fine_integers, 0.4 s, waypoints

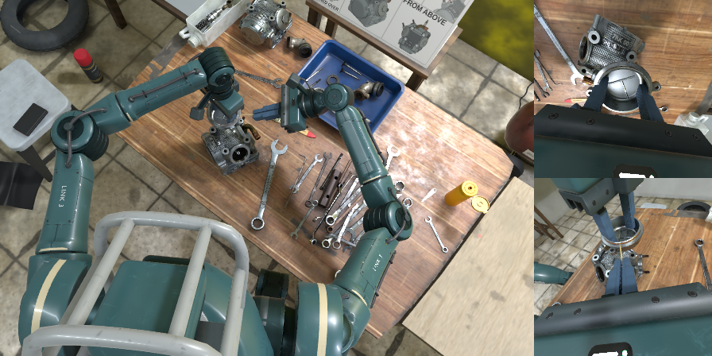R 546 -54 166, -8 88 -48, 100 9 1, 1. L 543 34 160, 1 1 -100, 63 77 1, 46. Base. Camera 76 -118 1098, 31 2 -95, 12 -99 2
54585,-5352,16619,-14789,-16277,-8871,143,54287,3450,15999,10584,29577,234,4643,0,0,0

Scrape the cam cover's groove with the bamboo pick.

54640,-5261,16625,-14835,-16236,-8933,14,53919,3283,16094,22707,21763,106,4952,-5,-3,1
